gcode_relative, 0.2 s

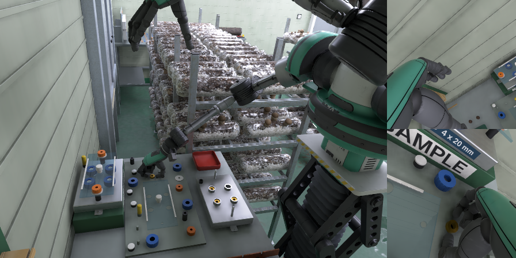R 542 -332 4, 1 1 -100, 98 -21 1, 16, tips 17 25 107, 17 69 108, 7 44 74, -10 40 66, -22 39 59. L 533 -51 604, 0 0 -100, -100 0 0, 96, tips 15 12 123, 21 -106 124, 4 -106 125, -13 -107 122, -28 -104 102. Base. Camera 604 525 720, -22 -85 -48, -97 22 6

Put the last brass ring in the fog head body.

T1 G91 G1 X-0.5 Y0.0 Z0.0 A0.0 B0.0 C0.0 S9.4
T1 M100 (thumb) 0.0 2.6 -0.6
T1 M100 (index) 0.2 -2.2 -0.1
